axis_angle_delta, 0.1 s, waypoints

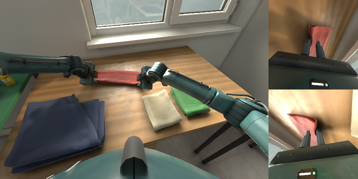R 596 -32 788, 56 30 -77, -82 7 -57, 20. L 620 223 794, 57 -6 -82, 82 -7 57, 19. Base. Head 0 46. Camera 110 0 1229, 70 0 -72, 0 -100 0

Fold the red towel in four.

right position: 0.2 0.0 0.2; rotation: 0.02 0.73 -0.68 0.8; gripper: 2.5
left position: 0.2 -0.1 0.2; rotation: 0.23 0.96 -0.16 0.5; gripper: 2.4
base: 0.0 0.0 0.0
head: 0.0 -0.6
